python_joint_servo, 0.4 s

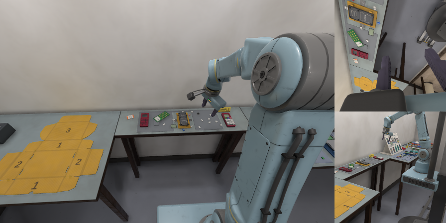R joints 4 13 0 110 -9 55 39, 516 -19 1110, 18 6 -98, -86 -48 -19, 54. Torso joints 543. Camera 23 181 1536, 73 -4 -68, -5 -100 0
arm.servo_j([0.068, 0.227, -0.002, 1.911, -0.162, 0.966, 0.684])
arm.gripper.move(0.054)
torso.move(0.543)

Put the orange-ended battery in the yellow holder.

arm.servo_j([-0.156, 0.371, -0.053, 1.861, -0.079, 0.759, 1.290])
